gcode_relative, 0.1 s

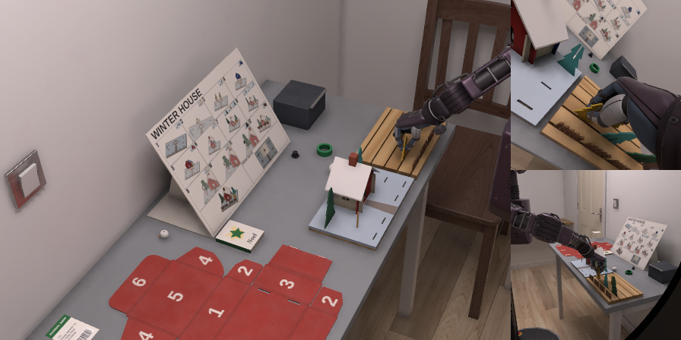R 467 -155 64, 7 2 -100, 95 29 7, 0, tips 12 33 104, 20 44 105, 4 45 105, -8 34 49, -18 34 44. Base. Camera -381 1155 1242, 57 -53 -63, -71 -71 -5

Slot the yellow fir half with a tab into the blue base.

G91 G1 X-0.3 Y-0.2 Z1.2
M100 (ring) 0.1 1.0 -1.6
M100 (little) -0.2 1.0 -0.6
